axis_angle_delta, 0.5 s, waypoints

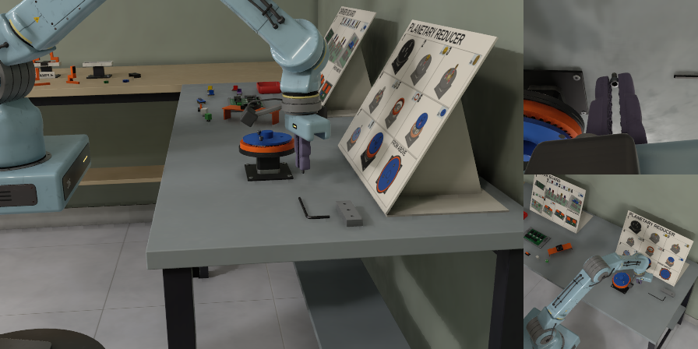R 625 -203 44, 1 0 -100, 24 -97 1, 7. Camera 469 -1267 349, 8 95 -29, 100 -9 -2

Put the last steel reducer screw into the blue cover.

position: -2.4 7.5 6.1; rotation: 0.02 0.02 1.00 12.7; gripper: 0.0
